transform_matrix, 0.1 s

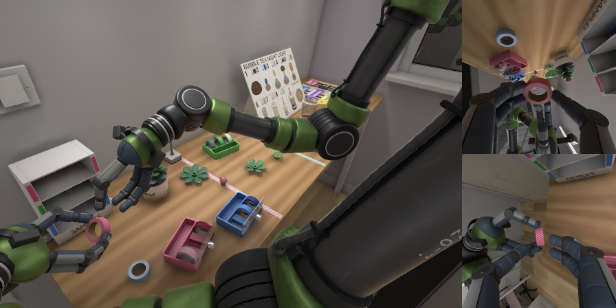R 546 164 997, 31 57 -76, -10 -77 -63, 31, tips 0 -25 145, 12 23 146, -12 23 147. L 566 207 957, -19 -85 -49, 86 -38 33, 38, tips 0 27 145, 12 -28 146, -12 -28 146. Base. Camera 240 413 1354, 24 -78 -58, -95 -32 4
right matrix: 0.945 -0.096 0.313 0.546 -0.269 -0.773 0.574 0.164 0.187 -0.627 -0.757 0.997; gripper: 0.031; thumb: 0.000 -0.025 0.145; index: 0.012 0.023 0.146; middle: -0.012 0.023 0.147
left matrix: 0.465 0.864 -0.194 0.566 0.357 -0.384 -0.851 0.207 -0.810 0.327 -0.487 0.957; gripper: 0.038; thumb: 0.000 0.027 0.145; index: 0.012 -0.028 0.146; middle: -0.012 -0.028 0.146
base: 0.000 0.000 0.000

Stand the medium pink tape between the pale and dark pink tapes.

right matrix: 0.945 -0.096 0.313 0.547 -0.269 -0.773 0.574 0.167 0.186 -0.627 -0.757 0.992; middle: -0.012 0.023 0.146
left matrix: 0.465 0.864 -0.194 0.566 0.357 -0.384 -0.852 0.207 -0.810 0.326 -0.487 0.957; gripper: 0.023; thumb: 0.000 0.017 0.142; index: 0.012 -0.019 0.144; middle: -0.012 -0.018 0.144
